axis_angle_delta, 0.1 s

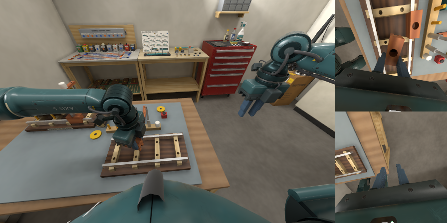R 378 -322 237, 0 0 -100, -2 -100 0, 30. L 356 82 141, 6 -3 -100, 93 -35 7, 29. Base. Camera 112 -8 512, 73 -7 -67, -10 -100 0

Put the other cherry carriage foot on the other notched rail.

right position: 0.0 0.0 0.0
left position: -3.4 2.9 -0.5; rotation: 0.00 -0.04 1.00 12.0; gripper: 2.0
base: 0.0 0.0 0.0
